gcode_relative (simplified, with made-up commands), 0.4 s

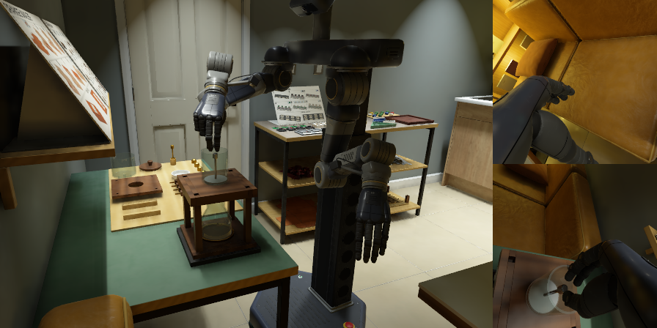R 499 190 298, 6 -1 -100, 52 85 2, 12, tips 15 33 124, 24 60 125, 6 61 125, -10 42 56, -22 42 51. L 223 482 86, 0 0 -100, -70 -72 0, 96, tips 15 12 123, 21 -106 124, 4 -106 125, -13 -107 122, -28 -104 102. Base. Camera 810 1046 547, -41 -86 -32, -90 43 0

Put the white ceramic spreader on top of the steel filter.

T1 G91 G1 X-0.9 Y-0.2 Z21.8 A0.0 B0.0 C0.0 S14.8
T1 M100 (thumb) 0.1 -1.2 0.0
T1 M100 (index) 0.0 1.4 0.0
T1 M100 (ring) 0.1 -1.8 5.0
T1 M100 (little) 0.0 -2.0 3.7
